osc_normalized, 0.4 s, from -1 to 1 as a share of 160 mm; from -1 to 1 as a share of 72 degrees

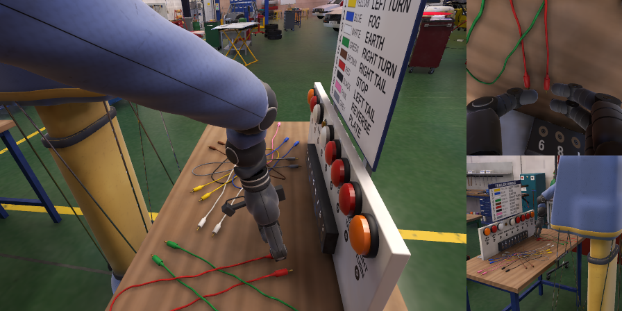R 633 -410 48, 24 -5 -97, -27 95 -12, 21, tips 0 -22 159, 15 21 160, -15 21 160. Base. Camera 624 -798 538, -16 83 -53, 99 16 -6

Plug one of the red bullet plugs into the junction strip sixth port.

[-0.061, -0.006, -0.202, -0.002, -0.004, 0.015, 0.72, 0.000, 0.000, 0.000, 0.000, 0.000, 0.000, 0.000, 0.000, 0.000, 0.000, 0.000, 0.000]
